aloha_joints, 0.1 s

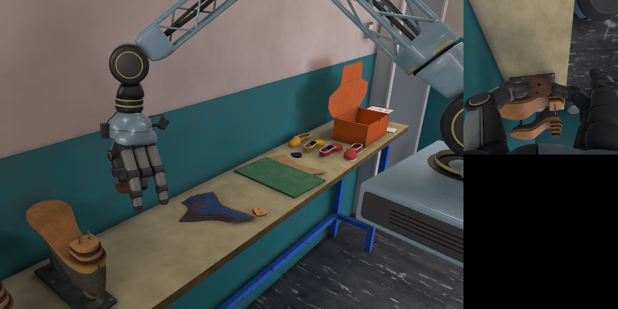R joints -11 47 41 93 -30 49 -117, 611 480 1034, -4 11 -99, -100 3 4, 38, tips 0 -32 158, 30 99 175, 0 29 160, -30 94 177. Torso joints 592. Camera -156 871 1468, 67 -63 -39, -68 -74 1
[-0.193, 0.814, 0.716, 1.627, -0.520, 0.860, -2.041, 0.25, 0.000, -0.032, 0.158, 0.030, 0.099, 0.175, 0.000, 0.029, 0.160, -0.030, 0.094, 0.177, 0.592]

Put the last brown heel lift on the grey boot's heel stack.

[-0.266, 0.856, 0.741, 1.563, -0.547, 0.901, -2.096, 0.15, 0.000, -0.026, 0.156, 0.030, 0.099, 0.175, 0.000, 0.019, 0.156, -0.030, 0.094, 0.177, 0.592]
